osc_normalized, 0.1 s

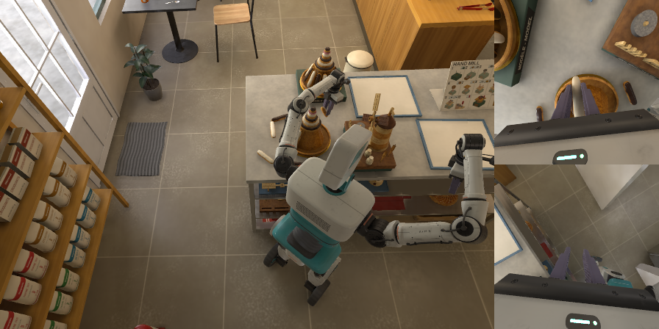R 381 -366 390, 1 -26 -97, -100 -4 0, 32. L 600 357 133, -7 2 -100, -24 -97 0, 23. Base. Camera -597 -191 1565, 37 39 -85, 67 -74 -4

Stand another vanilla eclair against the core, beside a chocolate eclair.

[0.000, 0.000, 0.000, 0.000, 0.000, 0.000, 0.50, -0.043, -0.022, -0.043, 0.031, 0.034, 0.010, 0.69, 0.000, 0.000, 0.000]
